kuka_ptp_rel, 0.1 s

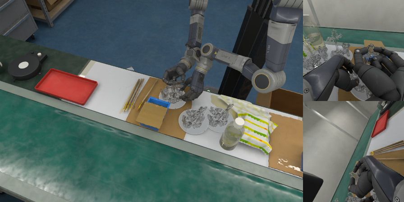R joints 68 10 -129 67 55 37 57, 421 104 130, 38 92 6, 92 -38 -10, 8, tips 17 29 107, 18 61 108, 6 44 67, -10 42 59, -22 40 53. L joints 53 24 -134 88 -29 -93 167, 375 104 36, 57 -20 -80, -33 -94 0, 22, tips 15 -28 124, 21 -64 126, 4 -65 124, -12 -59 121, -28 -62 109. Torso joints 664. Camera 788 686 934, -24 -54 -81, -91 41 -1

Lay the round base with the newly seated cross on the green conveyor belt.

R: PTP_REL {A1 -0.09, A2 -0.15, A3 0.14, A4 -0.21, A5 -0.24, A6 0.05, A7 0.15}
R: GRIP(4.7)
L: GRIP(7.4)
